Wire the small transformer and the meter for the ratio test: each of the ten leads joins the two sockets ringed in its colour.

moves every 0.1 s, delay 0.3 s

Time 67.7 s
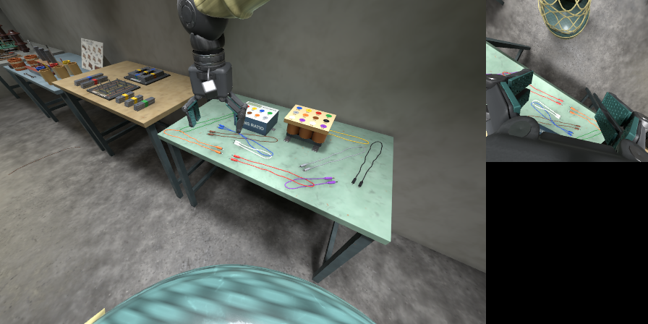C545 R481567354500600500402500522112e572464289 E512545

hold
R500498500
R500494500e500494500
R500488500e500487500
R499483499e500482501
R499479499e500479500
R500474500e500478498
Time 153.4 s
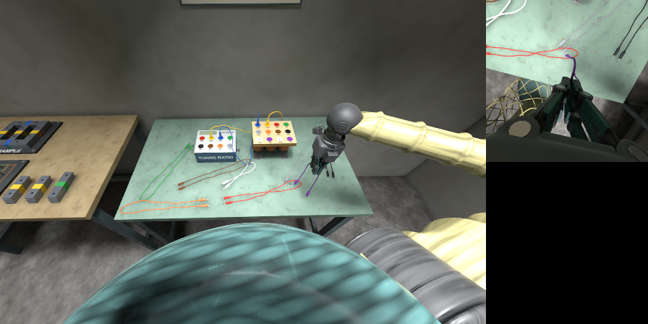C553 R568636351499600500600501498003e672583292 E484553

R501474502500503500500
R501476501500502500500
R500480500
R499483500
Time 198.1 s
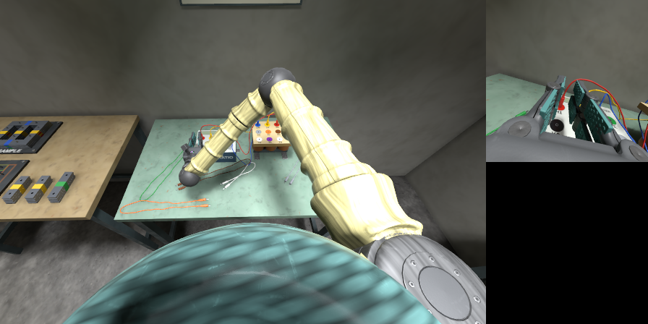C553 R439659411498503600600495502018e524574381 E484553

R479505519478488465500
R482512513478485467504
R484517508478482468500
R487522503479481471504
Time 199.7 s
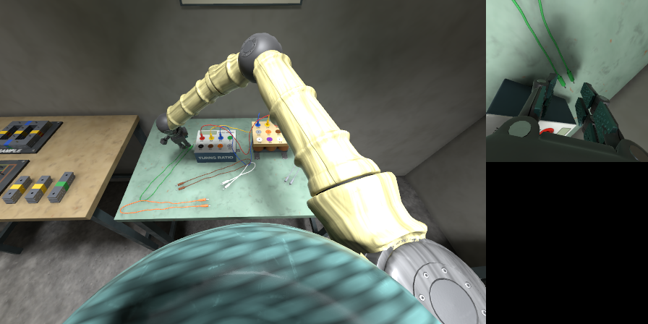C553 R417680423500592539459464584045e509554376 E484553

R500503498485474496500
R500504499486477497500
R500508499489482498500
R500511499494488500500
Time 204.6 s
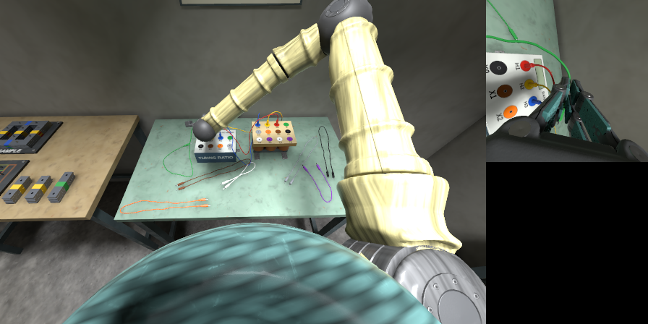C553 R458642422487549586544425550005e556536378 E484553

R528510507520515541500
R520516507516512542500
R514522507512508539500
R509528505507504525500
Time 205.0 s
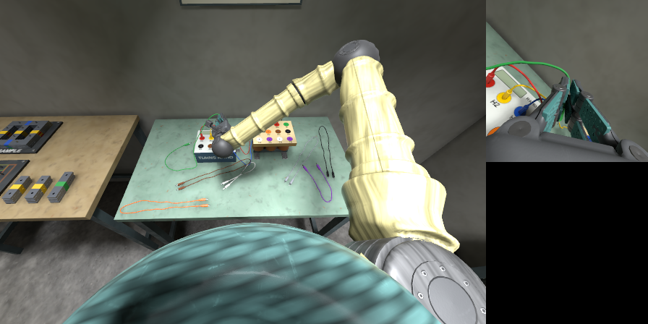C553 R474643424492518598588456515005e574558380 E484553

R504532503503501510500
R501526501
R499517500
R500508500
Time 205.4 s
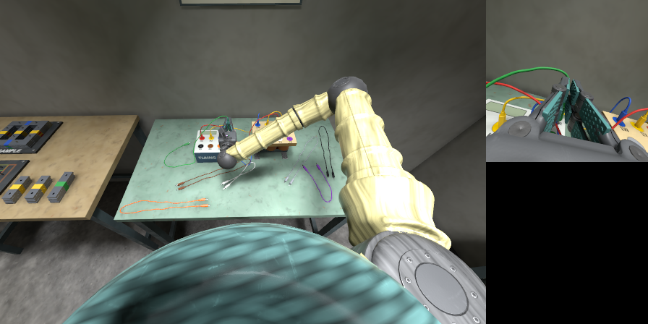C553 R479653427498500600600499502005e579582379 E484553

hold
hold
hold
R498503500499501501500
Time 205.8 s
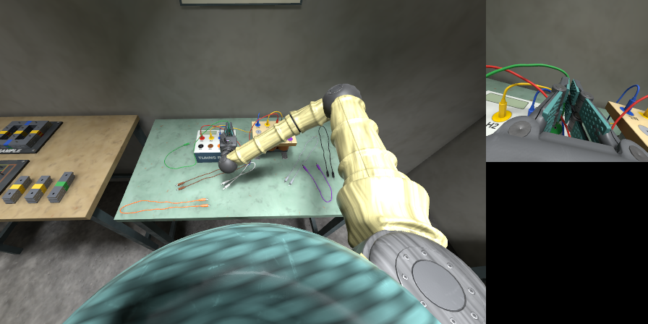C553 R480659427498500600600500502005e578588379 E484553

R498506501
R499507501500500501500
R500505500
R500504499
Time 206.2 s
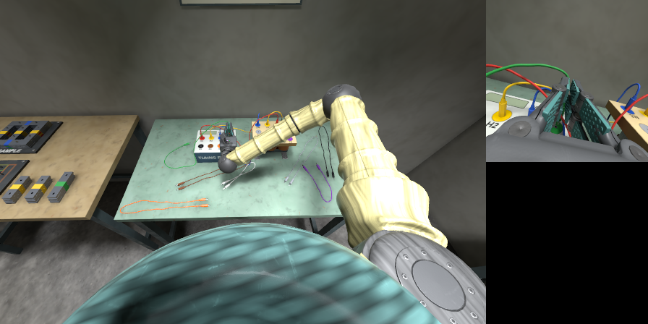C553 R479660427498501600600501502005e578588379 E484553

R500504499
hold
R499501500
hold
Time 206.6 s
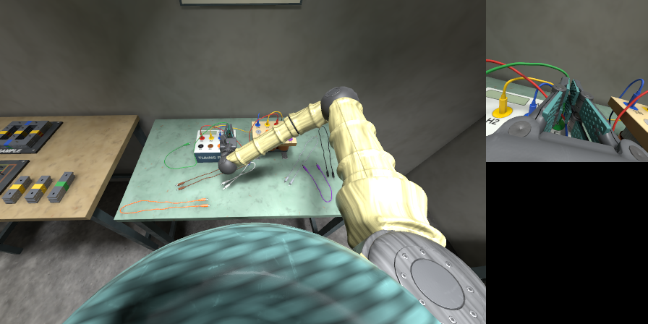C553 R479662427498501600600502502005e577590379 E484553

hold
R499504500
R499507500
R499509500499500500500
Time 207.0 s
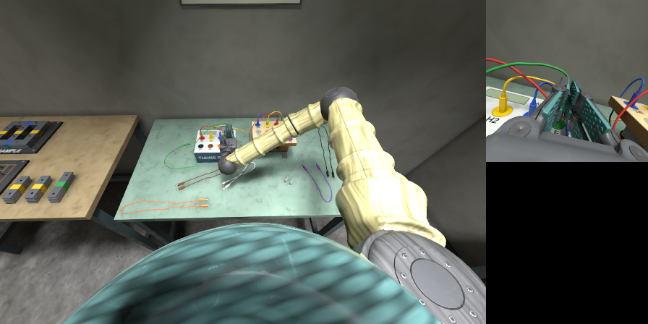C553 R479663428498501600600501502005e577591379 E484553

R500510499498500500500
R500512499497500500500
R500513499496500500500
R499510500
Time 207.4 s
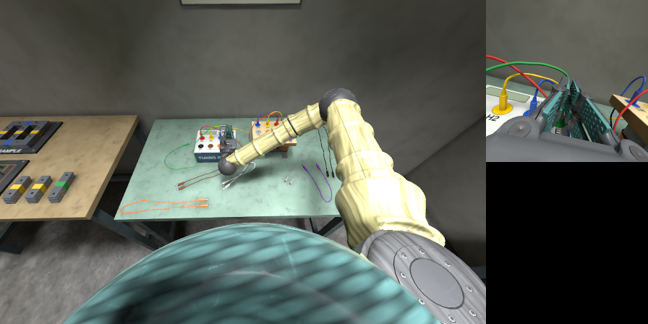C552 R479664428499500600600501501005e576592380 E484553

hold
hold
R499505499499499500500
R499500499500499500500
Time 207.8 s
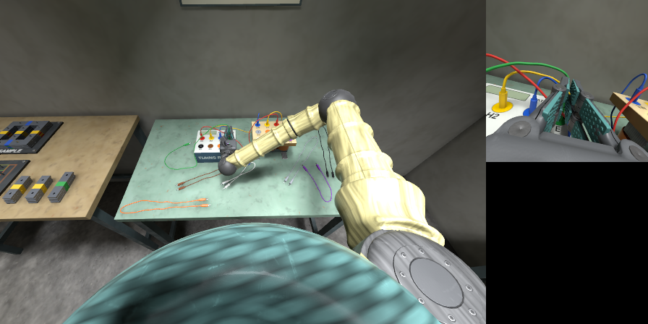C552 R479665428499501600600502501005e576593380 E484553

R499499499500500500500
hold
hold
R499499500500500500512
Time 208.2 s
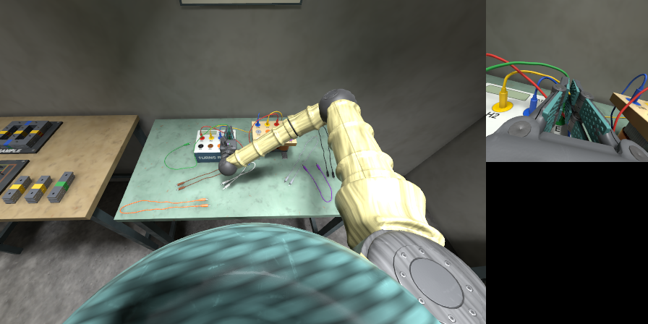C553 R479665427498501600600501502005e576592379 E484553

hold
hold
hold
R500500498
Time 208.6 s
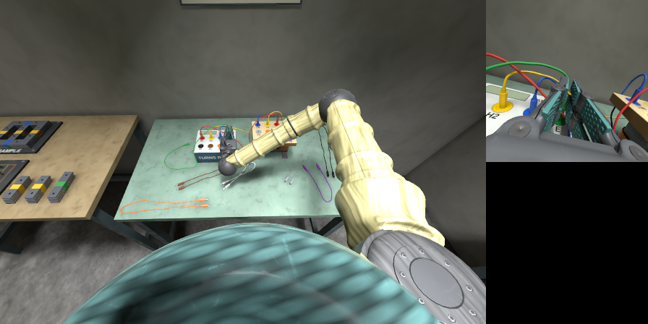C553 R479665427499501600600501501018e576592379 E484553

R500499491
R500498482
R501495469e499500500
R500491459e498498501
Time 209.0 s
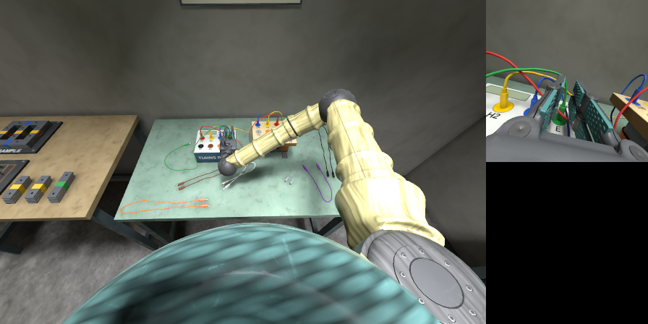C553 R479665426499501600600501501018e576592379 E484553

R496481466499499499500
R490471480497498496503e503483502
R482464497489492486500e519477498
R474463507481485476508e527460497
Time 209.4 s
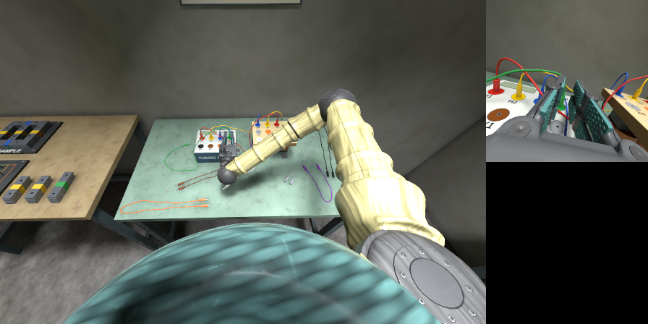C553 R479662413498502600600501502018e576592379 E484553

R469466511477480470500
R463474512477477468504
R457485513478476467500
R455494514478477468505
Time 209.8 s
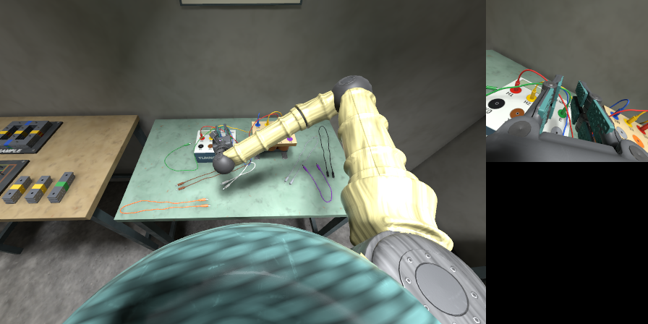C553 R470648412486523596596478519026e582582379 E484553

R455504514479479470500
R454512513480480472505e441462500
R455519512482482476500
R457523511483484479504
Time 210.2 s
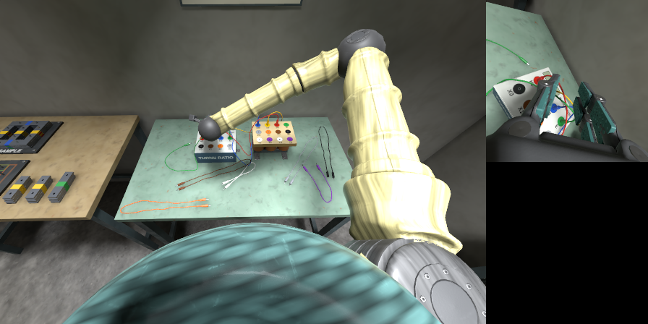C553 R453643418478562575564451559035e574552380 E484553

R460524511483486482500e443508501
R461526510482486484500e447524502
R463529509482486486500e451537502
R463531509482486488500
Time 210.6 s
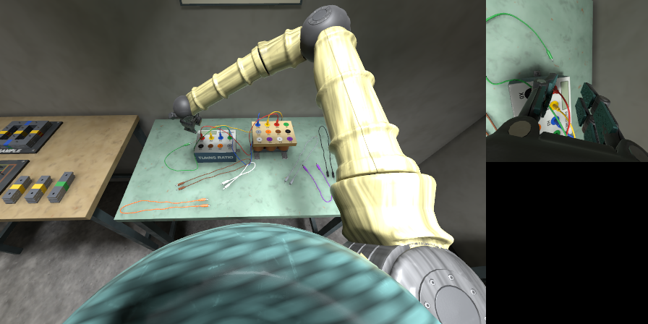C552 R431653425489587548524456586045e541543380 E484553

R465532508481484490500
R468532508481482492500
R473532507485477495500
R479533506489473497500
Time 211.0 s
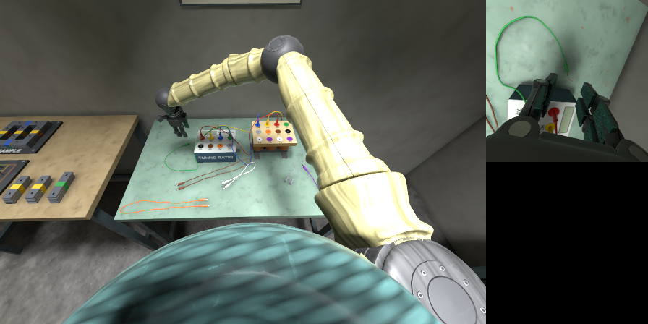C553 R417664429498597523500477597045e524555380 E484553

R486531506494477498500
R492529504499483500500
R497523503501491500500
R500516501501497500500
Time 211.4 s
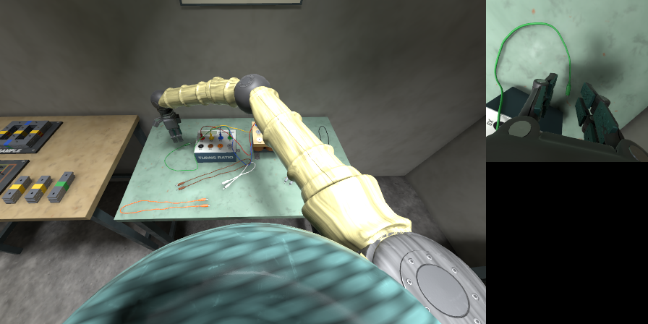C553 R405679431502600501466500594045e505578376 E484553

R500508501
hold
hold
hold
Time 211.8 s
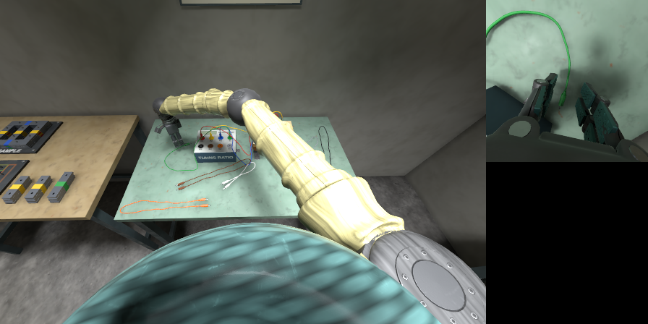C553 R404688432502600500455501589045e499588373 E484553

hold
R500506500501500500471
R501512500
R501515499
R500514500
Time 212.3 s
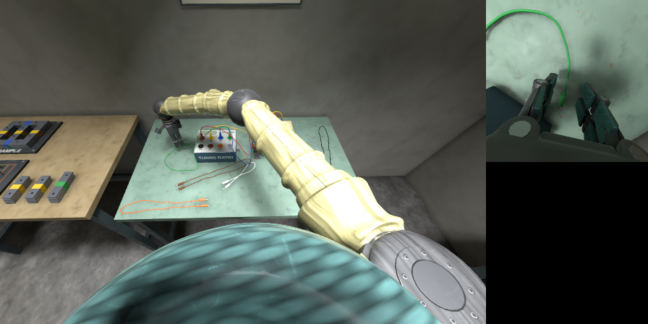C553 R404688433502600501455500589045e499588373 E484553

R499513500
R500511500
R500509499
R500507500
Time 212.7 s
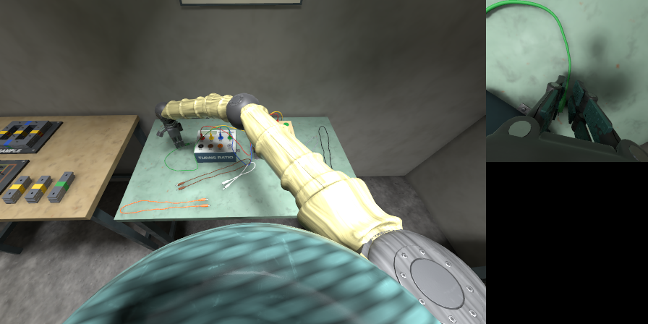C553 R404694433502600501455500589016e497593371 E484553

hold
hold
R500503501501500499484
hold
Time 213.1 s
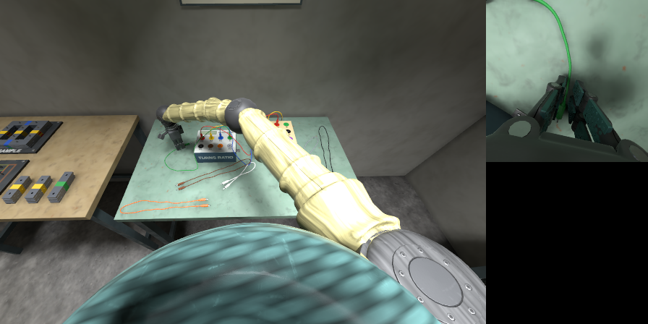C553 R404698433502600501455500589016e496595371 E484553

hold
R500502501500500500500
hold
R500502500
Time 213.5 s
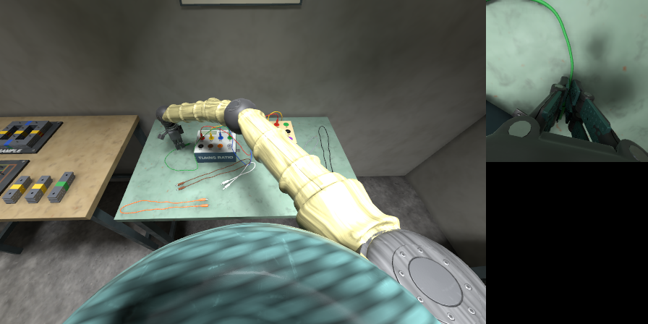C552 R404698433503600502455500589006e496595371 E484553

hold
hold
R500495500
R501487502
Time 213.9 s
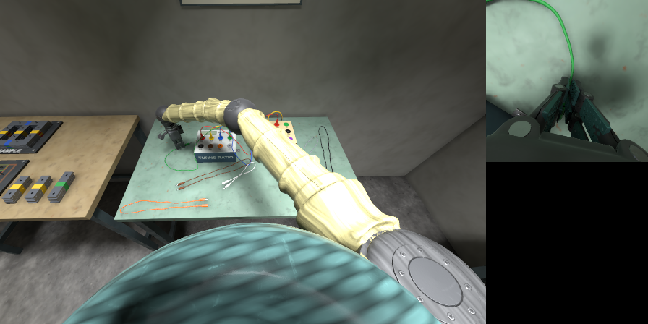C552 R404698433503600502455500589006e496595371 E484553

R505471509
R511459515502500500500
R519452522510501500500
R527451526519503500500
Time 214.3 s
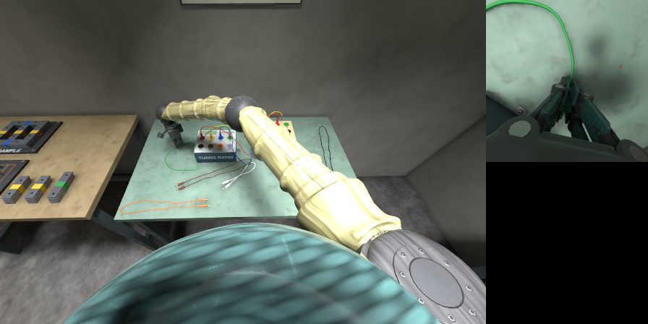C553 R404694433503600502455499589006e497593371 E484553

R535453523523503501500
R542458518524504501500
R547463512523509502500
R549467508521513504500
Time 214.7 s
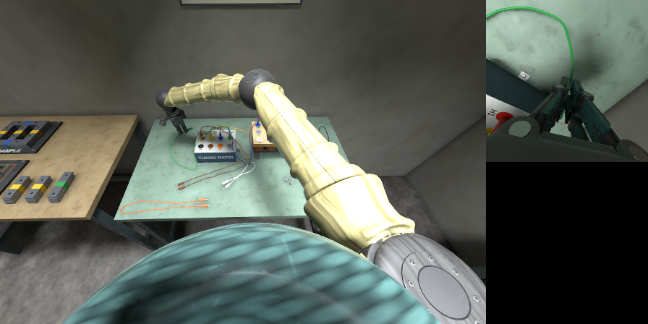C553 R414674443503598522457481588006e509576377 E484553

R551472504519515507500
R554474501518515509500
R557476498518515510500e548474498
R558478496517515511500e551483498
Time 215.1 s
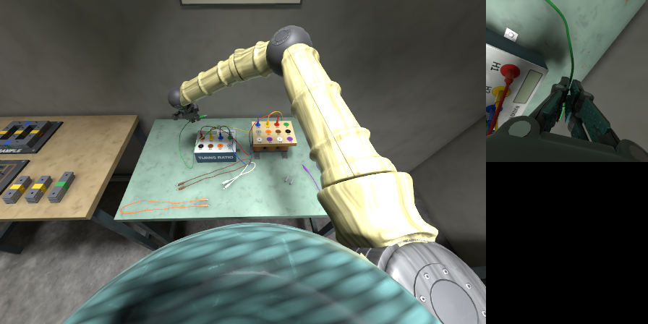C553 R438657448504583556474447581006e532546380 E484553

R559480495516514513500e555489497
R560480494516513514500e559496496
R561481493516513516500
R562482493516512517500
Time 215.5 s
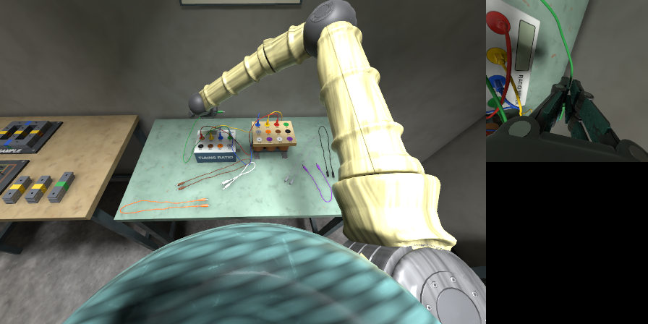C553 R460648447504568573498427569006e548538379 E484553

R563483493516511518500
R564484492515510519500
R564485491515509521500
R564486491515508522500
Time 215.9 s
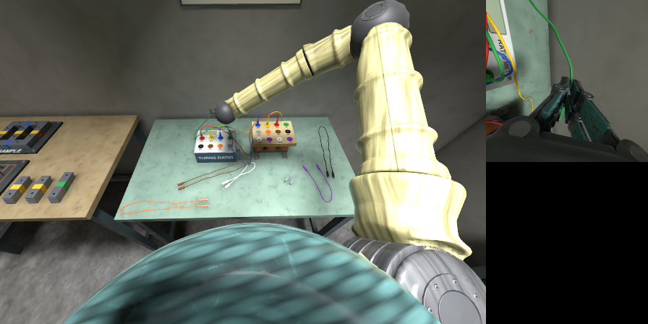C553 R490638442503548588532417545006e583539374 E484553

R563487491515508524500
R562488491515507525500
R562490492515505528500e560521462
R561492492514504531500e550511462
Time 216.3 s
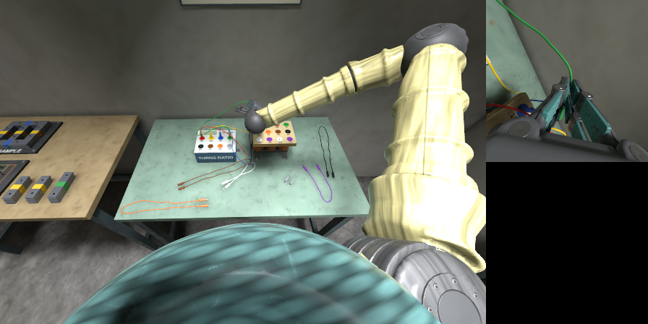C553 R517632438501529596563426522006e615549363 E484553

R556497493511504535500e549519460
R552502495509503538500
R543511497506502535500
R531521500502501526500
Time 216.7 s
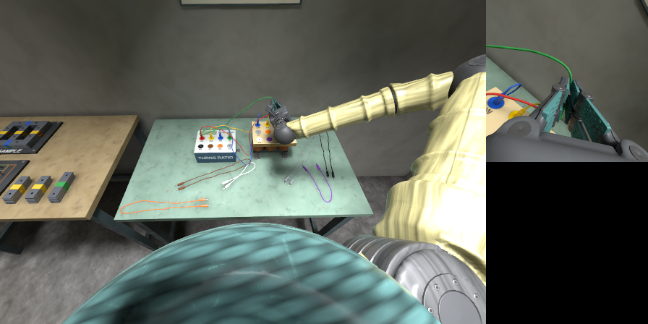C553 R542628434498510599592461506006e639557345 E484553

R517530502500501515500
R506535502
R500528501
R500519501
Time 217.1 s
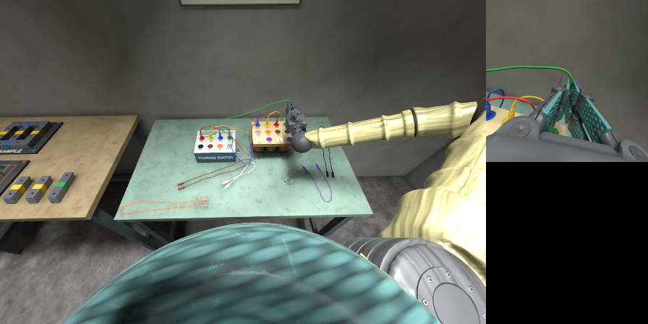C553 R555635433497504600600498503006e649566335 E484553

R501509502
R501503506
R499500508
R498498508
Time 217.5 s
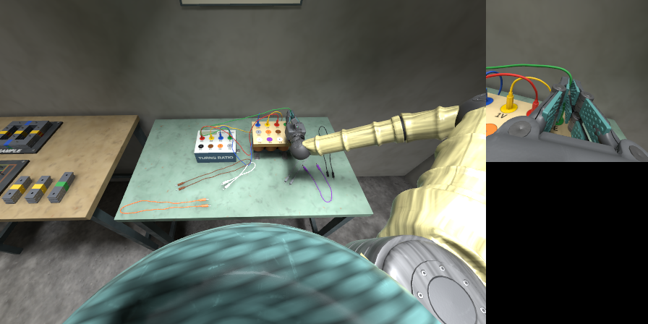C553 R557646434497504600600500503006e647570339 E484553

R499496506
R499495503
R499496500
hold
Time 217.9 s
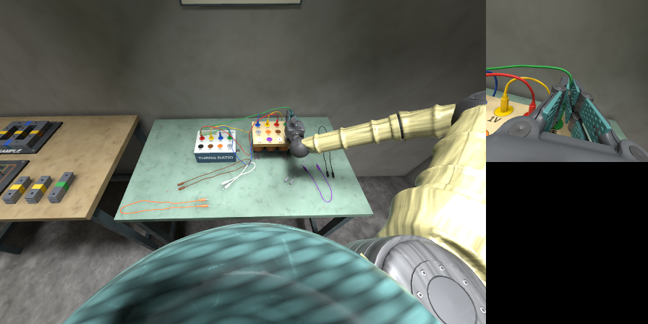C553 R557646437498504600600500502006e645570340 E484553

hold
R499501500
R499504500501501501500
R499505500
R499504499500500500500
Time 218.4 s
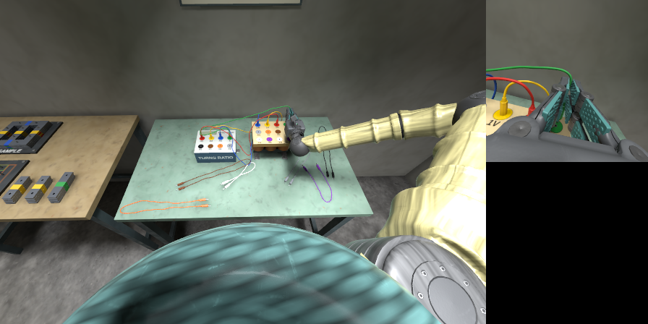C553 R557645437498504600600500502006e645570340 E484553

R499504499
R500504499
hold
hold
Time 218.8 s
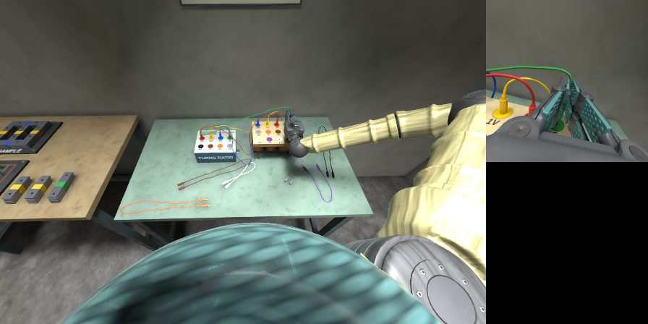C553 R556647437498503600600501502006e644570341 E484553

R499500500
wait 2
R500503500
R500506500
R500509500499500500500
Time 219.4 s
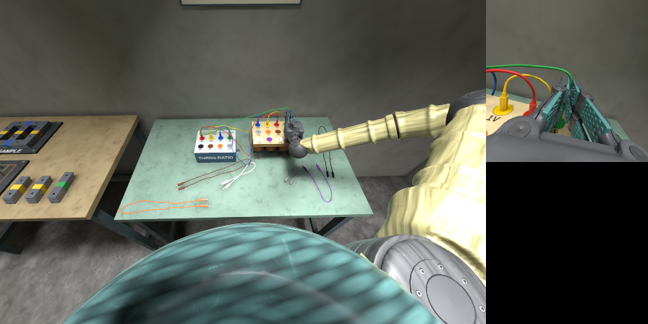C553 R556648437498503600600501502006e644571342 E484553

R500510500498500500500
R500511500497500500500
R500512500496500500500
hold
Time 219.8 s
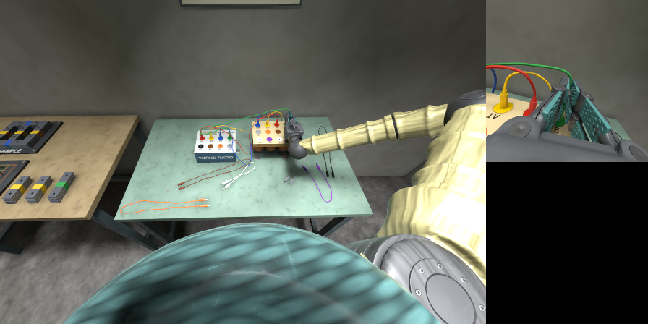C552 R556649438498503600600501502006e643572343 E484553

hold
hold
R500503499499500500500
R500499499501500500500
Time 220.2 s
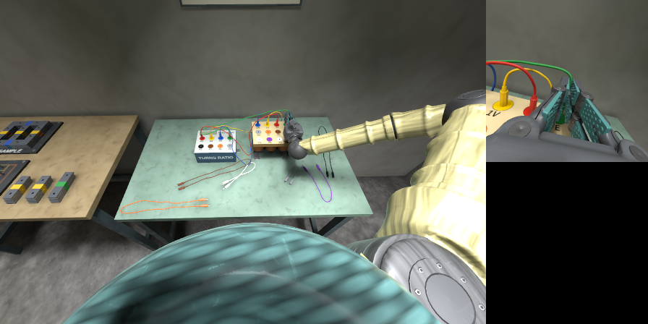C552 R557651438498504600600501502006e643572344 E484553

R499498500
hold
hold
R499498500501500500512
hold
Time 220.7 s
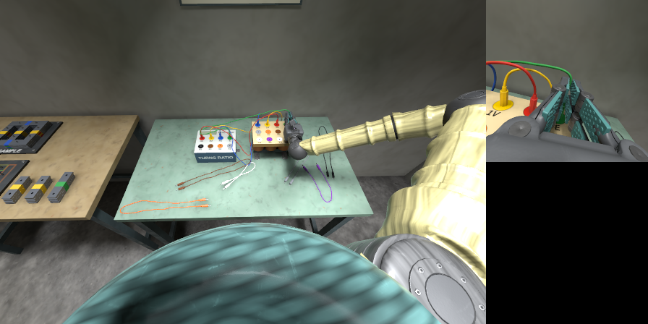C553 R556650437498504600600501502006e643572343 E484553

hold
hold
R499499498
R500498492
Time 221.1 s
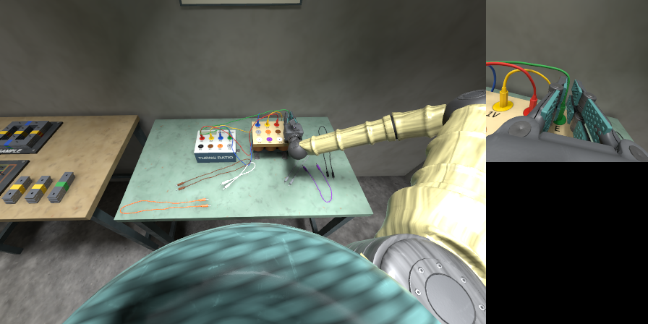C553 R556650437498504600600501502018e643572343 E484553

R500498483
R500495469
R500491459500500500500
R501481460498500500500
